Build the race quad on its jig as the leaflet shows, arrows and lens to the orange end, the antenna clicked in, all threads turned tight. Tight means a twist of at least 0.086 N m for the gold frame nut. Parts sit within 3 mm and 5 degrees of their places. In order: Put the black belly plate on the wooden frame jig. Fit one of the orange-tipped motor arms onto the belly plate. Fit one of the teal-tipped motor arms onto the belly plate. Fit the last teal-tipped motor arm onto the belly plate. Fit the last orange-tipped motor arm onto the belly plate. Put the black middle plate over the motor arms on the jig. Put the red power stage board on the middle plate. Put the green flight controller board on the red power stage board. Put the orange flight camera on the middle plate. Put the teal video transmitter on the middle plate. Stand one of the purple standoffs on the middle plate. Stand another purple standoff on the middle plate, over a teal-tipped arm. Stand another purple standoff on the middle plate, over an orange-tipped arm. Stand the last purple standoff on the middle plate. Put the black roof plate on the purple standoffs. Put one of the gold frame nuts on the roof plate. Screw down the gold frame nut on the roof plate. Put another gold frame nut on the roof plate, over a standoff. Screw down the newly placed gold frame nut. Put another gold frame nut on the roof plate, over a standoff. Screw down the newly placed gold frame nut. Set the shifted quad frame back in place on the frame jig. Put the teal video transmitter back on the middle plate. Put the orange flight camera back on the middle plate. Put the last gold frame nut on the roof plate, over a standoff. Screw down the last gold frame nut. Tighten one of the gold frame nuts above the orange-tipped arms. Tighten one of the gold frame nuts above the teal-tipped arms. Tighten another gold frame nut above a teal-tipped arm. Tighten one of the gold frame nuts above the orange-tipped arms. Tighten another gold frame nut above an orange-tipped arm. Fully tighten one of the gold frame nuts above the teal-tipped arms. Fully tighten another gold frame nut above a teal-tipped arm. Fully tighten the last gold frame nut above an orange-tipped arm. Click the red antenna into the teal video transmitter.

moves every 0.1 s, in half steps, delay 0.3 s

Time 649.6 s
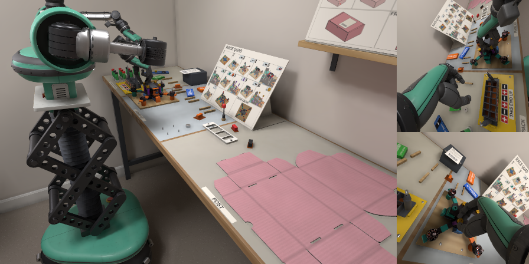C527 R430596582500600501593500537008t515535623i523558624m506557625r490543556l478541551e460545505 L411574634500600500407500538021t515478625i516428625m506456575r490460566l479461560e309522625

Rt501504499i500499500m500497499
Rt500501500m500499500
Rt500500499i499500500m500501500
Rt500499500i499501500m500502500
Rt500499500i500502500
Rt500498500i500502499m500503499
Rt500497500i500503500m500503500
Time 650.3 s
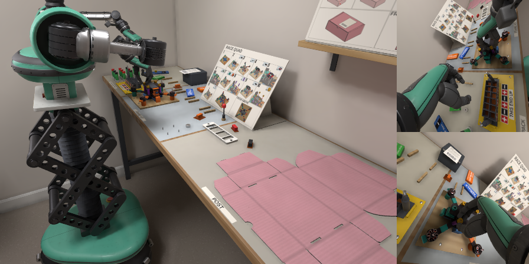C527 R430596582500600500593500536010t515534624i523559625m506558625r490543556l478541551e459545505 L411573634500600500407500538021t515478625i516428625m506456575r490460566l479461560e309522625

Rt500498500
Rt500498500m500504500r500499502l500499502
Ri500501500m500503500r500498506l500498505
Rt500498500i500502500r500499504l500499504
Rt500498501m500501501r500497504l501498503
